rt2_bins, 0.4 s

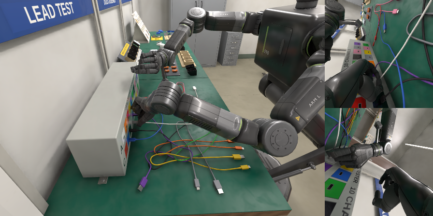R 658 128 208, 89 45 2, -44 87 22, 10, tips 18 29 106, 17 65 108, 6 44 74, -10 40 66, -21 39 60. L 652 194 32, 60 0 -80, 0 100 0, 0, tips 18 -41 106, 19 -52 107, 7 -46 63, -10 -43 56, -22 -42 51. Base. Camera 571 688 431, -2 -83 -56, -100 4 -2

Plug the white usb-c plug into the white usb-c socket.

0 120 110 109 113 162 119 255 128 132 126 129 123 126 128 128 127 128 128 127 128 128 127 121 129 128 128 128 128 255 124 154 147 122 103 147 128 129 133 128 129 133 128 129 132 128 128 128
